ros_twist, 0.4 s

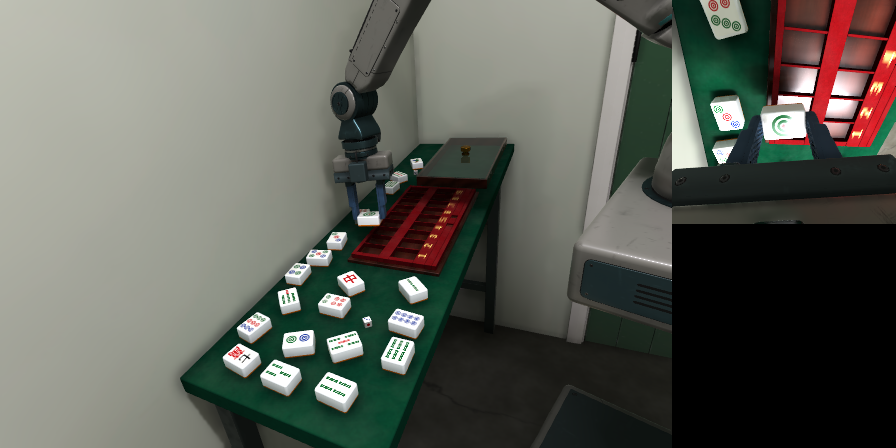R 558 156 74, -9 7 -99, -89 -46 5, 45. Camera 53 693 421, 68 -59 -44, -70 -70 -14

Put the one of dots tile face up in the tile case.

twist: {linear: {x: -0.059, y: 0.076, z: -0.031}, angular: {x: 0.00, y: 0.08, z: -0.37}}
gripper: {position: 0.037}
